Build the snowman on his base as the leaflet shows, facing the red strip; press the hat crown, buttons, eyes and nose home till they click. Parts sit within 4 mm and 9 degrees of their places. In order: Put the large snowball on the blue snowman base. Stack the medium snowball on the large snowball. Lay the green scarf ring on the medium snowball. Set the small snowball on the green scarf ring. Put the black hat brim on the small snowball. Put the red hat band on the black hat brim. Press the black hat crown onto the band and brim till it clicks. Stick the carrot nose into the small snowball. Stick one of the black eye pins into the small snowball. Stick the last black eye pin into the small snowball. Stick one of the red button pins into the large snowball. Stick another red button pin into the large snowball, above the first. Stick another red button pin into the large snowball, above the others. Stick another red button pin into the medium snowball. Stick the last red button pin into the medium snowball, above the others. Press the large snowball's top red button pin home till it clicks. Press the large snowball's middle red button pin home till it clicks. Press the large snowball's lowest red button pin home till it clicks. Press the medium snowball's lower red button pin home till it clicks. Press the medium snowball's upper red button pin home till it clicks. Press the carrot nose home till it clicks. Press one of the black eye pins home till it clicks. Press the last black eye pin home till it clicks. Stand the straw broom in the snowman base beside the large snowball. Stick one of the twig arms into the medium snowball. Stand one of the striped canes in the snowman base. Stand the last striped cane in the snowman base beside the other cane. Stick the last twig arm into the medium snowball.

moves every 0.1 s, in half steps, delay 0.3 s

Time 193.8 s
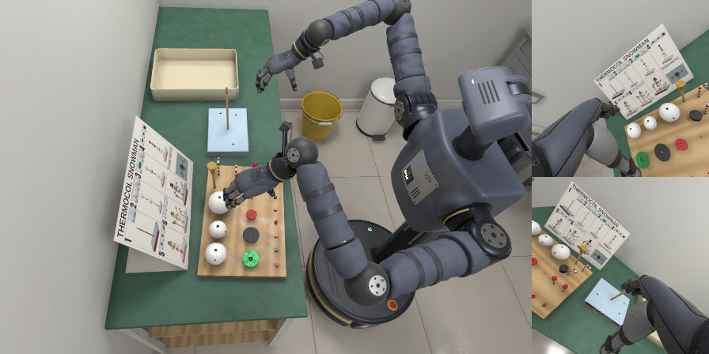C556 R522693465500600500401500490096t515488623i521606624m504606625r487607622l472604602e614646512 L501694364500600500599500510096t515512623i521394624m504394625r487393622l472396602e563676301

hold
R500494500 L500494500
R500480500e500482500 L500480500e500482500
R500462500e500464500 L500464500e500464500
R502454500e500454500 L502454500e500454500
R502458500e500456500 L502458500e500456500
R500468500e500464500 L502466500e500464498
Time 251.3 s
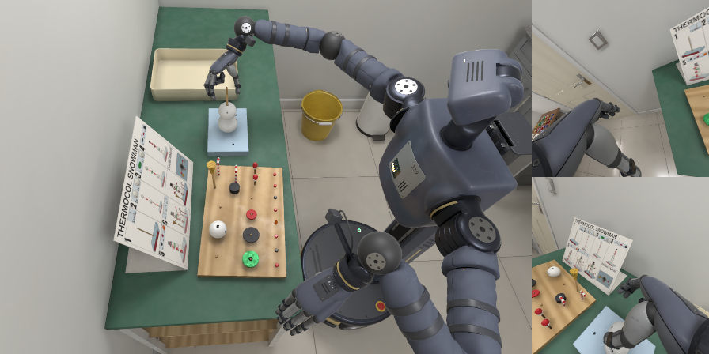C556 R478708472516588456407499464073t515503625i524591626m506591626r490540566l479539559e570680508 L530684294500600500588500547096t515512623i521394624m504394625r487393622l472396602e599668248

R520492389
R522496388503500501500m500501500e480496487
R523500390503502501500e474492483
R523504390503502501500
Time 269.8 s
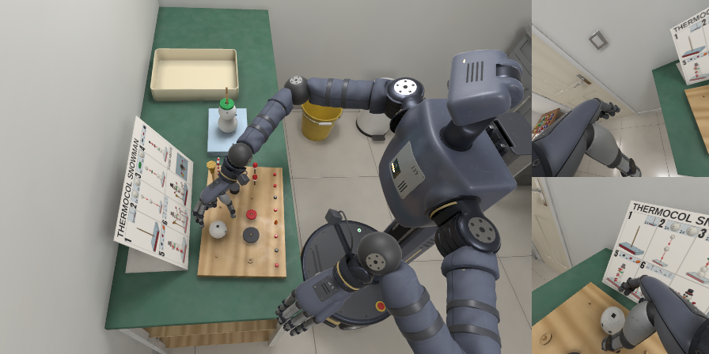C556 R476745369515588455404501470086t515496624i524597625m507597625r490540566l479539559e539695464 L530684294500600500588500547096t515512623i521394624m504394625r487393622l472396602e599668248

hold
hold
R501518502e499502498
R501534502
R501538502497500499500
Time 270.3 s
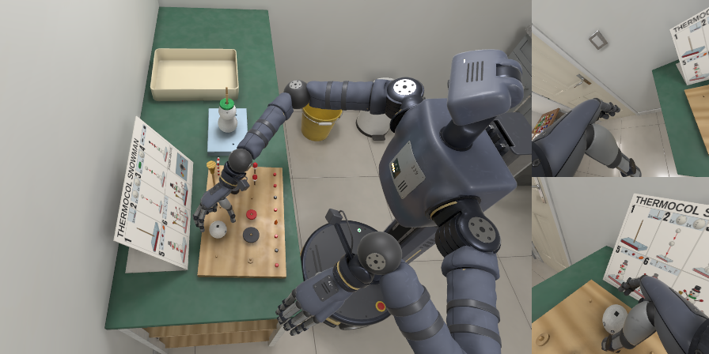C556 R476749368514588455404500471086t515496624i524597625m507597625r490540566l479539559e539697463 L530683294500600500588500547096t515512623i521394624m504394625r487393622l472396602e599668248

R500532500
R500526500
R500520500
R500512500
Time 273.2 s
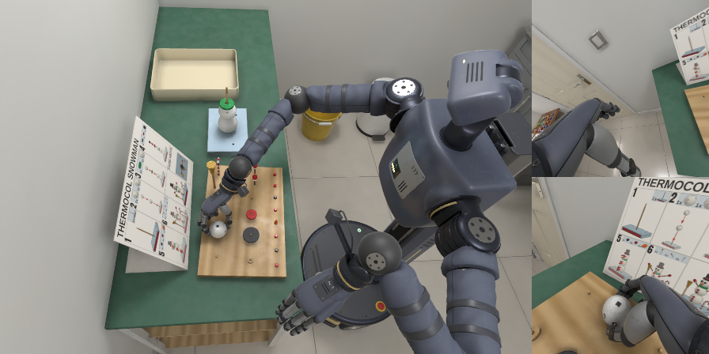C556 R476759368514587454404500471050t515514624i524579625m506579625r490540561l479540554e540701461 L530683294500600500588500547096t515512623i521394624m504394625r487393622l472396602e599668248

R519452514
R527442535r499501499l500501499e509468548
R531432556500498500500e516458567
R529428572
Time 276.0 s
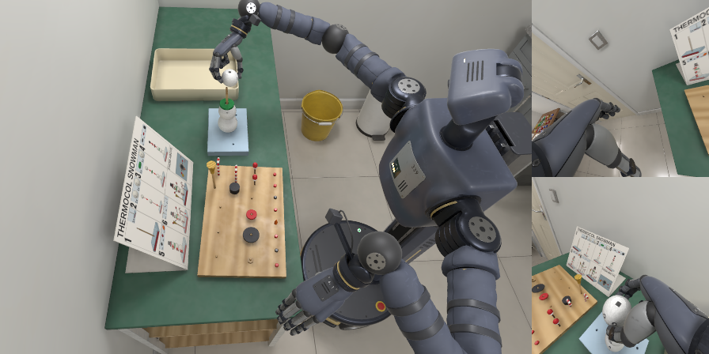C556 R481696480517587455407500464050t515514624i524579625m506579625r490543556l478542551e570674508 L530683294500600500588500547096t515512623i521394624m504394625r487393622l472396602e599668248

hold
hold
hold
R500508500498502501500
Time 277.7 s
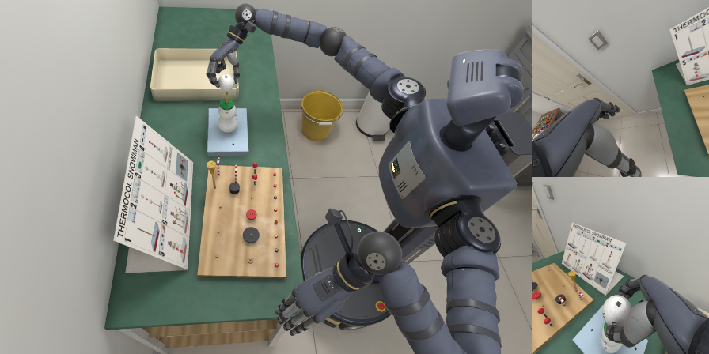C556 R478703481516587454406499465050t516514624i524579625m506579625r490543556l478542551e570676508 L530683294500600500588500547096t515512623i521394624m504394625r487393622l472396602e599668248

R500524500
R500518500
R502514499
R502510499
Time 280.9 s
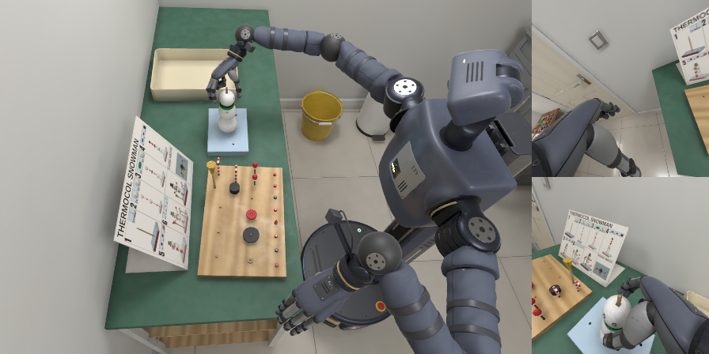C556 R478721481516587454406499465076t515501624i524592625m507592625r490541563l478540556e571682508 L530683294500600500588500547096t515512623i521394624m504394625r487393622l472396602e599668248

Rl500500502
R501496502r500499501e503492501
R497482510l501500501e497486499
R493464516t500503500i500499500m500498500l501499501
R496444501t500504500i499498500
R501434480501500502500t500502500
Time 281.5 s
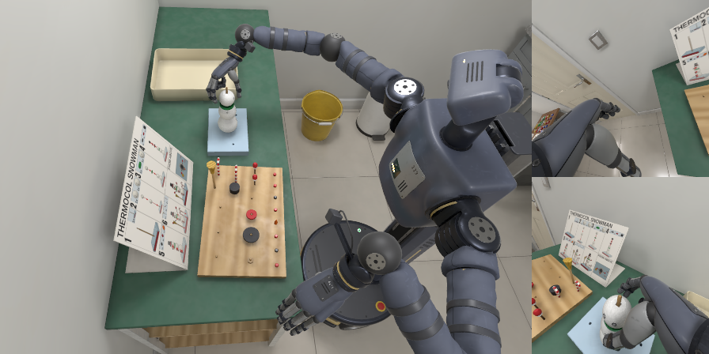C556 R478720481516587454406499465076t515501624i524592625m507592625r490541566l478540559e571682508 L530683294500600500588500547096t515512623i521394624m504394625r487393622l472396602e599668248

R510446444505496502500i500499500
R518468411508494503500
R523488392509494505500
R525502391509494507500
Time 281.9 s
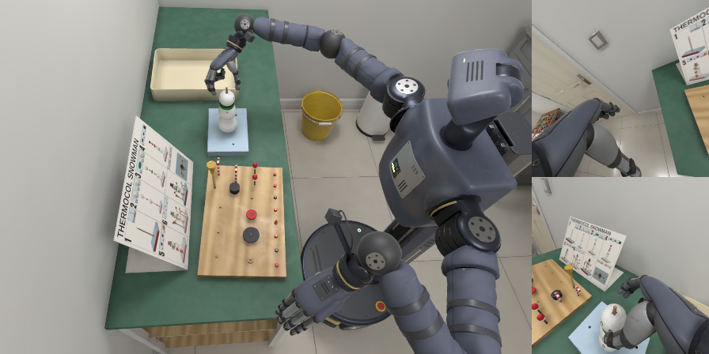C556 R478710481516587454406499465072t515504624i523590625m507590625r490540566l479539560e570678508 L530684294500600500588500547096t515512623i521394624m504394625r487393622l472396602e599668248

R525510391511492506500e497496499
R523516392511490506500e486494493
R523520392511490506500e483498490
R525524391511490506500e471502481
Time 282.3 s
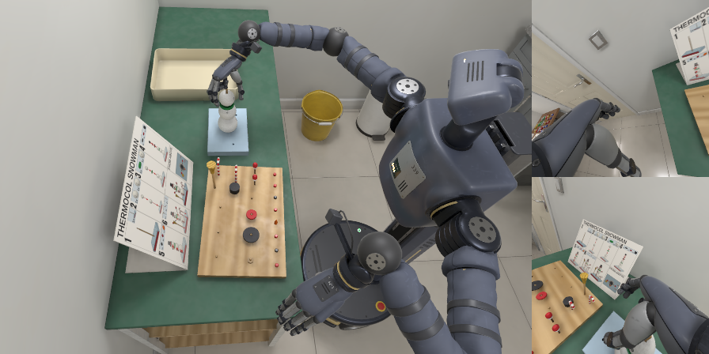C556 R482706461514591461408498461072t515503624i524590625m507590625r490540566l479539560e572677510 L530684294500600500588500547096t515512623i521394624m504394625r487393622l472396602e599668248

R523524392512490508500e464502475
R524528393514490507500e460506471
R525532395514490507500e456506466
R525534395514490507500e451504459
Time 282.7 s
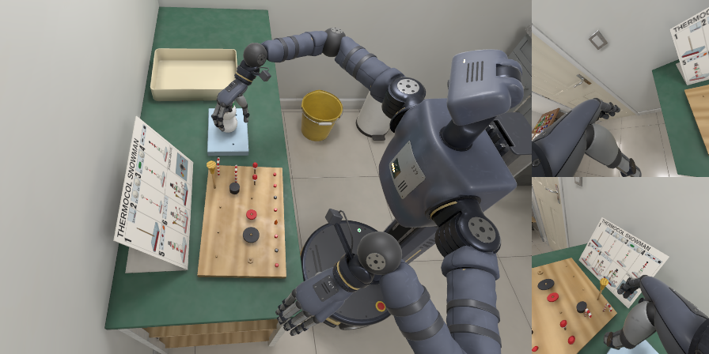C556 R487711438513595470411497455072t515503624i524590625m507590625r490540566l479539560e568677507 L530683294500600500588500547096t515512623i521394624m504394625r487393622l472396602e599668248

R525536395514490507500e449508454
R524538398512490508500e445508444
R524542398512490508500 Le502498499
R525544400512490508500
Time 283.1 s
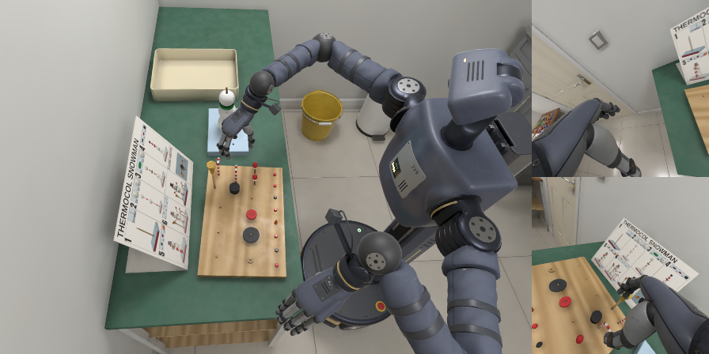C556 R491716418510597479414498449072t515503624i524590625m507590625r490540566l479539560e559678500 L530684294500600500588500547096t515512623i521394624m504394625r487393622l472396602e599668248

R525548402511492506500
R524554404511492506500
R521558408511492506500
R518564411509494505500
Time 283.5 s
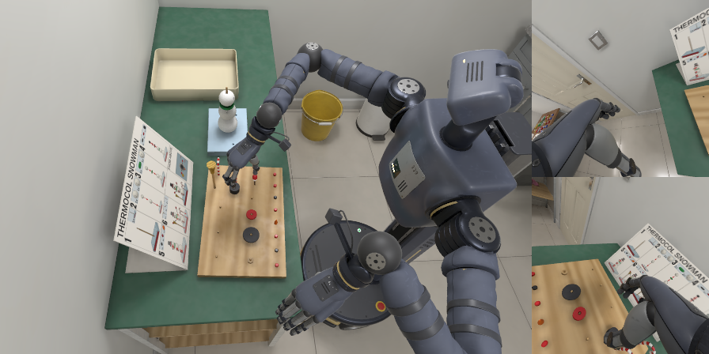C556 R497726394505599490419498441072t515503624i524590625m507590625r490540566l479539560e547679487 L530683294500600500588500547096t515512623i521394624m504394625r487393622l472396602e599667248

R518572422506496504500
R516574438503496503500
R512564461
R505548481
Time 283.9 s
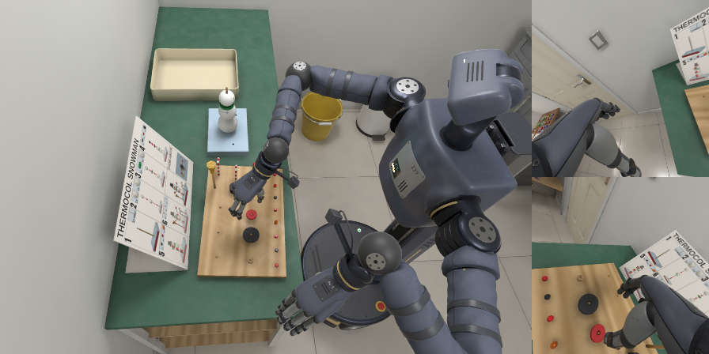C556 R501739374501600498422500437072t515503624i524590625m507590625r490540566l479539560e539686469 L530683294500600500588500547096t515512623i521394624m504394625r487393622l472396602e599667248

R502526495
hold
hold
hold
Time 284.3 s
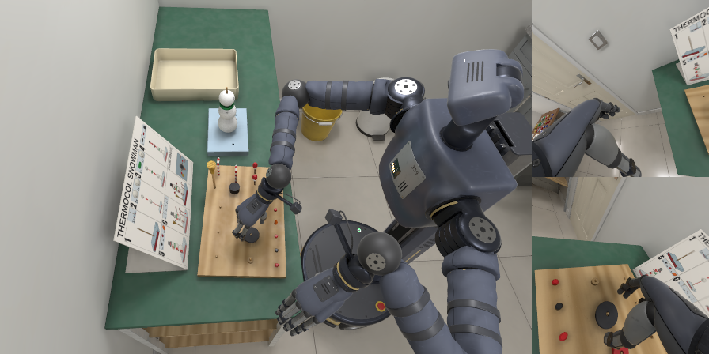C556 R504752365500600500423500436072t515503624i524590625m507590625r490540566l479539560e537694460 L530684294500600500588500547096t515512623i521394624m504394625r487393622l472396602e599667248

hold
R500518500e499502498
R500534500
R500536500
R500528500
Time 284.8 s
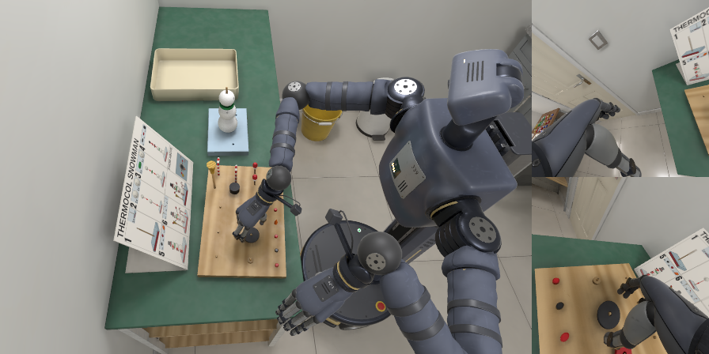C556 R504753365500600500423500436072t515503624i524590625m507590625r490540566l479539560e537695460 L530683294500600500588500547096t515512623i521394624m504394625r487393622l472396602e599667248

R500524500
R501522502
R500512500
hold
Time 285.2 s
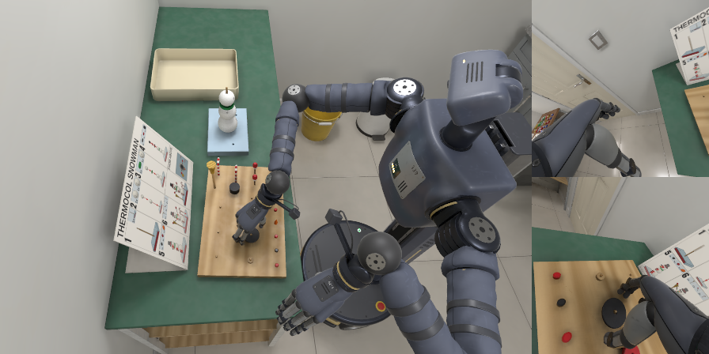C556 R504760365500600500423500436072t515503624i524590625m507590625r490540566l479539560e538698459 L530683294500600500588500547096t515512623i521394624m504394625r487393622l472396602e599668248

Rm500501500
hold
hold
hold
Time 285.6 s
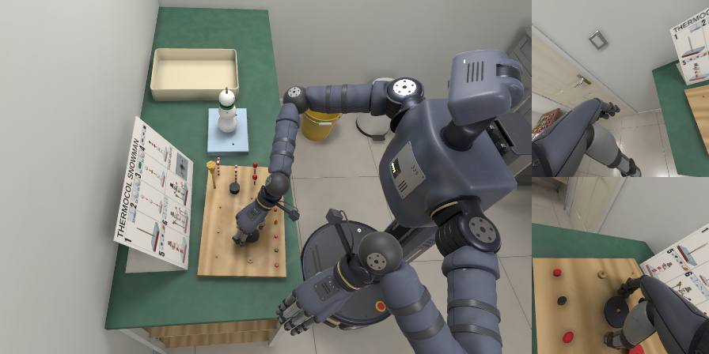C556 R504762365499600500423499436072t515503624i524590625m506589625r490540566l479539560e538699459 L530683294500600500588500547096t515512623i521394624m504394625r487393622l472396602e599668248

R501498502m500502501
R501494502500500500500t500504500i500496500m500496501
R500494500t500505500i500495500
Ri500495500m500495500
Rt500504500i500495500m500495500
Rt500504500i500495500m500495500
Rt500504500i500495500m500495500
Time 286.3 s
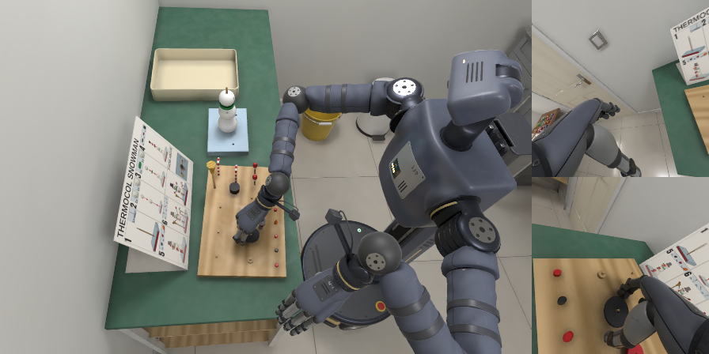C556 R504762365500600500423500436066t515506624i524587625m506587626r490540566l479539560e538699459 L530684294500600500588500547096t515512623i521394624m504394625r487393622l472396602e599668248

Rt500504500i500495500m500494500
Rt500504500i500495500m500494500
Rt500499500i500499500m500498500
Rt500504500i500499500m500498499
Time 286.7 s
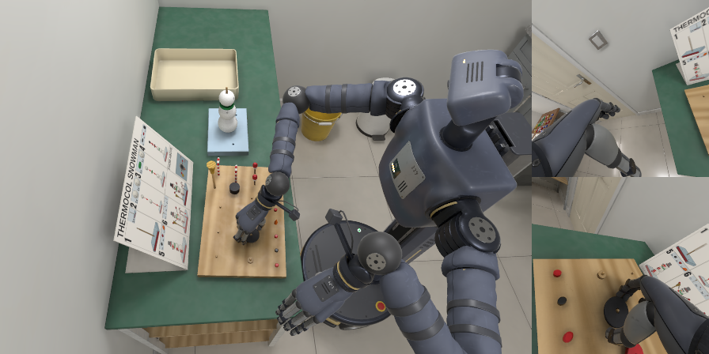C556 R504761365500600500423500436055t515511624i524581625m506581626r490540566l479539560e538699459 L530683294500600500588500547096t515512623i521394624m504394625r487393622l472396602e599668248

Rt500509499i499497499m500496498r500500497l500500498
Rt500511499i499496499l501500497
Rt500511499i499494500m500494499r500500497
Ri500494500r500500497l501501497
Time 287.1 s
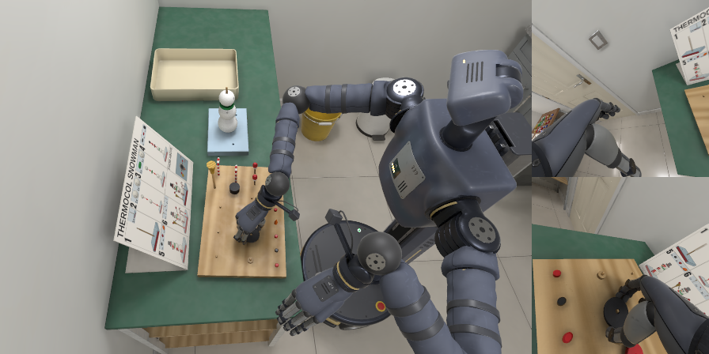C556 R504761365500600500423500436052t515512625i524579625m506579626r490540566l479539560e538699459 L530684294500600500588500547096t515512623i521394624m504394625r487393622l472396602e599668248

Rr500500497
Rt501510499r500500497l500500498
Rr500500497l500500498
R501498502
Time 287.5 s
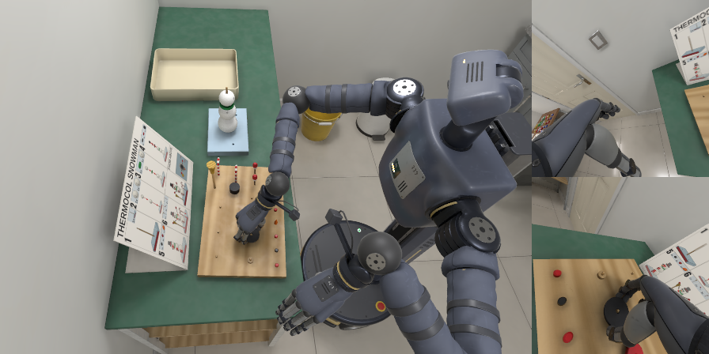C556 R504761365500600500423500436050t515513624i524578626m506578625r490540562l479539556e538699459 L530683294500600500588500547096t515512623i521394624m504394625r487393622l472396602e599668248

R500484500r500501497l500501498
R501468502
R499454509
R497446519r499501499l500501499e497466519
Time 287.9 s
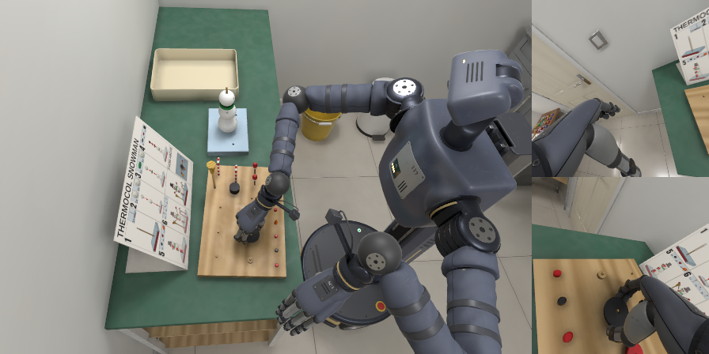C556 R504761365500600500423500436049t515514624i524578626m507578625r490540559l479540553e538699459 L530684294500600500588500547096t515512623i521394624m504394625r487393622l472396602e599668248

R490436540e501454540
R486428562
R484430579r500502499l500501499
R482432585500498500500
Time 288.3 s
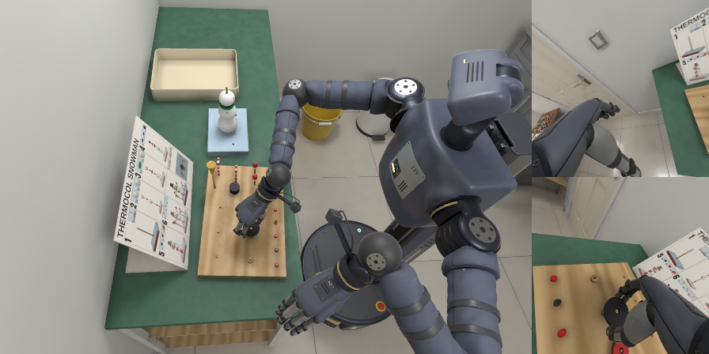C556 R503751367499600500423499436049t515514624i524578626m507578625r490541557l478541552e538694462 L530683294500600500588500547096t515512623i521394624m504394625r487393622l472396602e599668248

R482438589
R480440590
R481444592501498497500e539460564
R479446592501496497500
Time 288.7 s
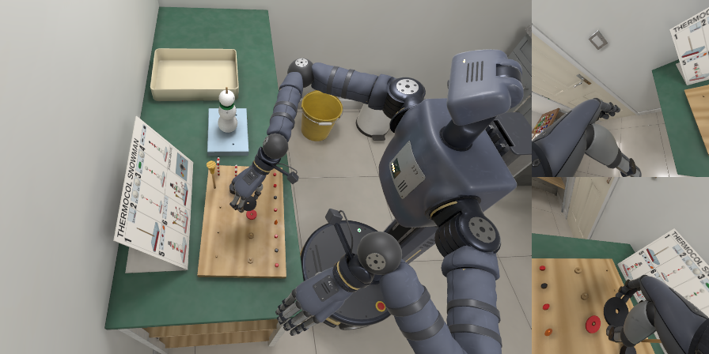C556 R499736384499600500424499435049t515514624i524578626m507578625r490543556l478542551e541685476 L530683294500600500588500547096t515512623i521394624m504394625r487393622l472396602e599668248

R480448594
R480450594500498500500
R478452597500498500500
R478454597500498500500
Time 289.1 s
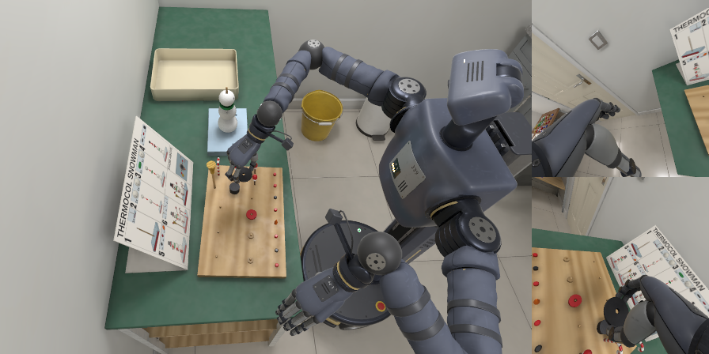C556 R495724404500600500425500434049t515514624i524578626m507578625r490543556l478542551e550677490 L530683294500600500588500547096t515512623i521394624m504394625r487393622l472396602e599667248

R478456597500498500500
R478456597
R479458599502498499500e534484525 Le500500500
R479462599
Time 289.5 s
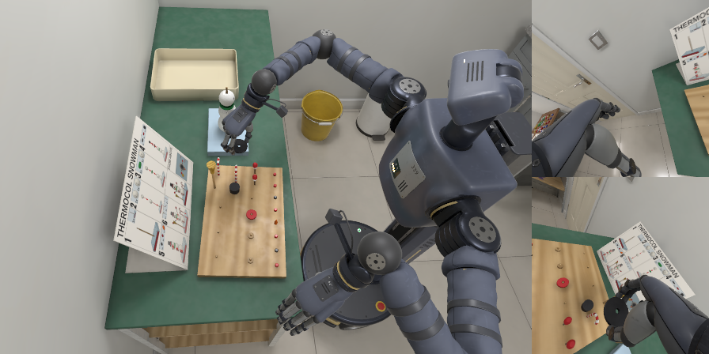C556 R491714424499600499426499433049t515514624i524578626m507578625r490543556l478542551e560674500 L530683294500600500588500547096t515512623i521394624m504394625r487393622l472396602e600667248

R477462600500498500500
R478466601
R477470604500498500500
R477476604
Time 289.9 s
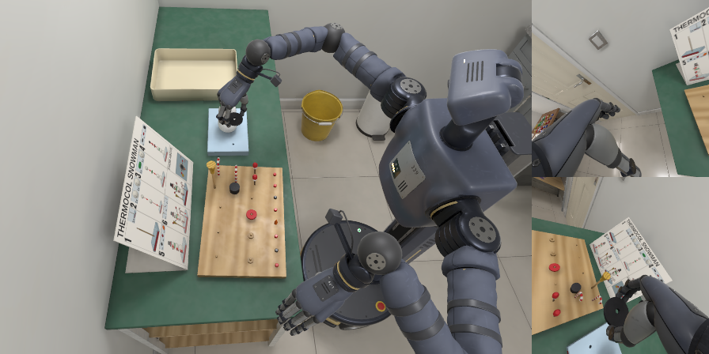C556 R486706446500600500427500432049t515514624i524578626m507578625r490543556l478542551e567672506 L530683294500600500588500547096t515512623i521394624m504394625r487393622l472396602e600667248

R478486601
R479498592e497494499
R485514566e500496500
R491522538
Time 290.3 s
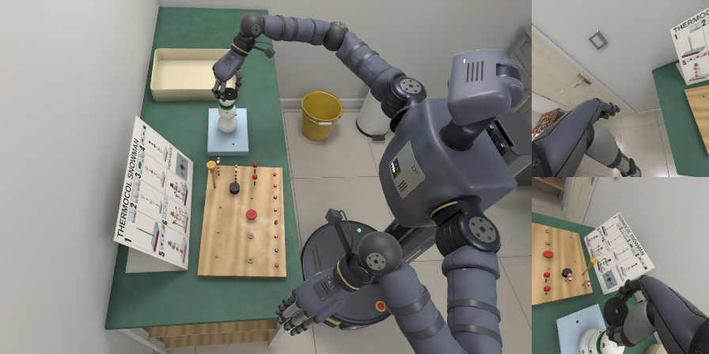C556 R481700468499600499428499431049t515514624i524578626m507578625r490543556l478542551e570671508 L530683294500600500588500547096t515512623i521394624m504394625r487393622l472396602e600667248

R498518516
R500508504
hold
hold
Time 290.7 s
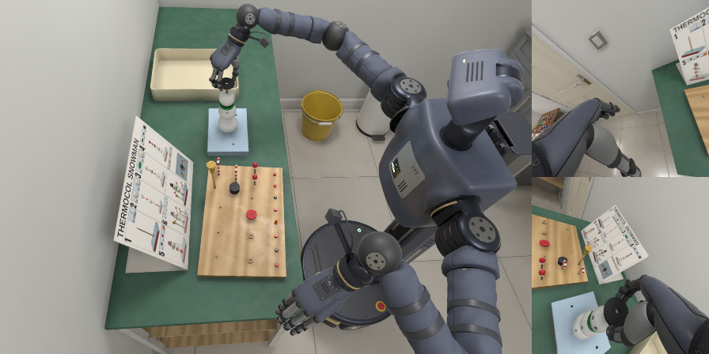C556 R479702480500600499428499431049t515514624i524578626m507578625r490543556l478542551e570671508 L530684294500600500588500547096t515512623i521394624m504394625r487393622l472396602e600668248

hold
R500506500499500503500
R498512501497500503500
R501514502
R500514500499500503500
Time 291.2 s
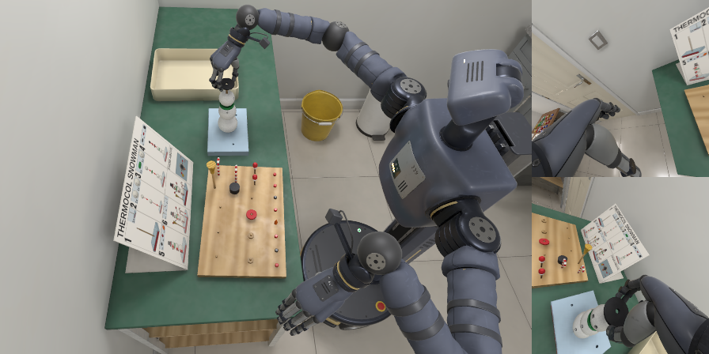C556 R478703480499600500427499431049t515514624i524578626m507578625r490543556l478542551e571671509 L530683294500600500588500547096t515512623i521394624m504394625r487393622l472396602e599667248

R499514498
R499514498
hold
hold
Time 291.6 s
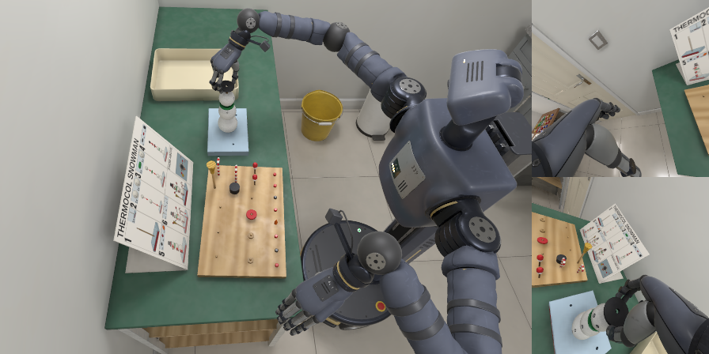C556 R478706480497600498427497431049t515514624i524578626m507578625r490543556l478542551e572673509 L530683294500600500588500547096t515512623i521394624m504394625r487393622l472396602e599667248

hold
R500512500
R500524500
R500526500
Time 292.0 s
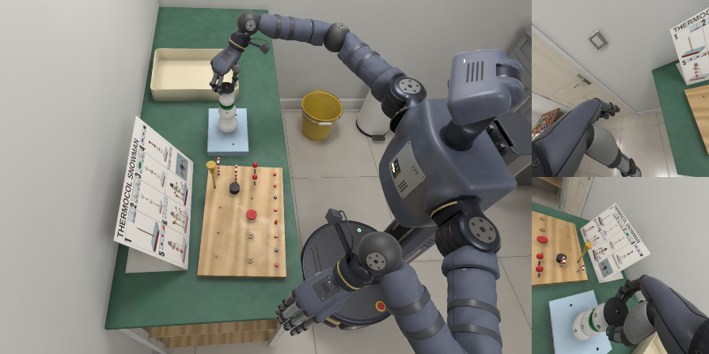C556 R478708480497600498428497431049t516513624i524578626m507578625r490543556l478542551e572673510 L530683294500600500588500547096t515512623i521394624m504394625r487393622l472396602e599667248

R501518502
R501510502
R500502500
hold
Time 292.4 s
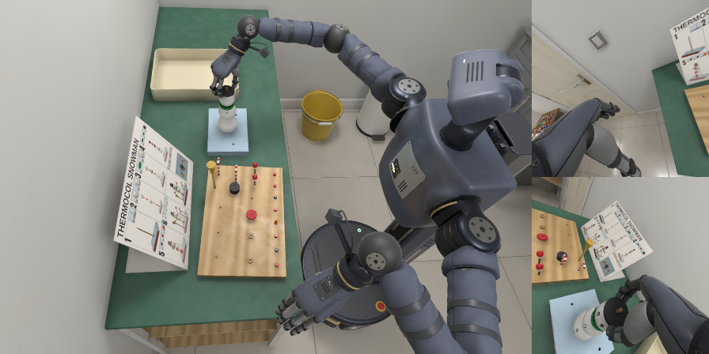C556 R478712480497600498427497431049t516513624i524577626m507578625r490543556l478542551e572674510 L530683294500600500588500547096t515512623i521394624m504394625r487393622l472396602e599667248

hold
Rt500505500i499497500m500497500
Rt499500500i500499500m500499500
Rt500499500i500502500m500502500
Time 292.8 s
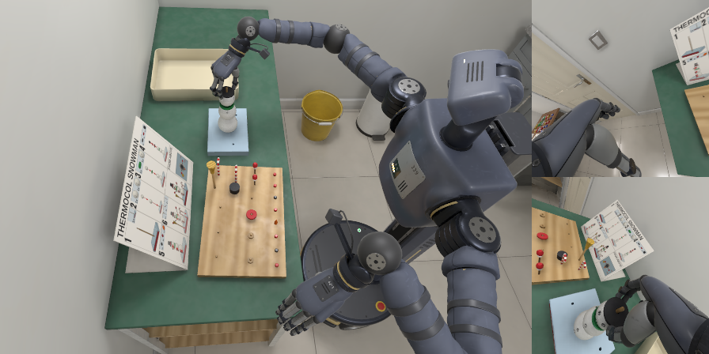C556 R478713480497600498427497431049t515513624i524577626m507578625r490543556l478542551e573675510 L530683294500600500588500547096t515512623i521394624m504394625r487393622l472396602e599667248

Rt500498500i500503500m500503500
Rt500497500i500504500m500504500
Rt500493500i500508500m500508500r500499502l500499501
Rt500491500i500511500m500511500r500497503l501497503
